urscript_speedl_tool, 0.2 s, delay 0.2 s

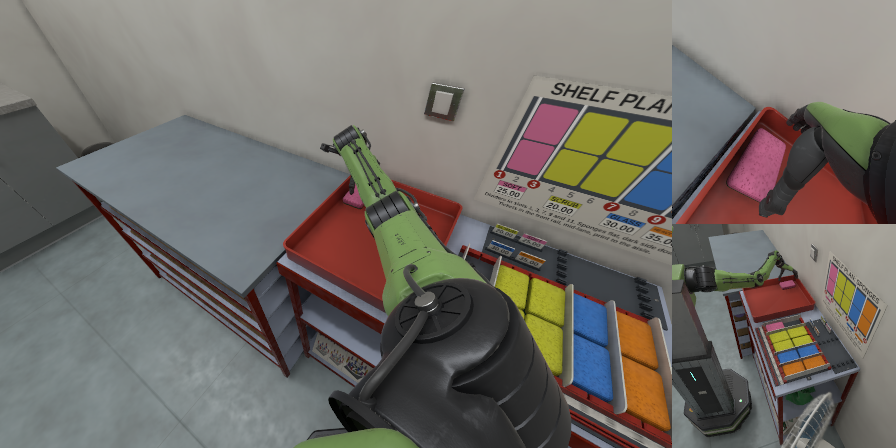R 86 541 730, 5 100 -3, 52 0 85, 96, tips 15 -19 119, 21 113 120, 4 114 122, -13 114 117. Base. Head -49 46. Camera 617, 0 72 70, 100 0 0

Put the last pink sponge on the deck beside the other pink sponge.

speedl(in_tool([0.024, 0.001, 0.019, -0.02, 0.06, -0.04]), a=5)
rq_move(0)
set_thumb([0.000, 0.000, 0.000])
set_index([0.000, 0.000, 0.000])
set_middle([0.000, 0.000, 0.000])
set_ring([0.000, 0.000, 0.000])
set_base([0.000, 0.000, 0.00])
set_head([0.00, 0.00])
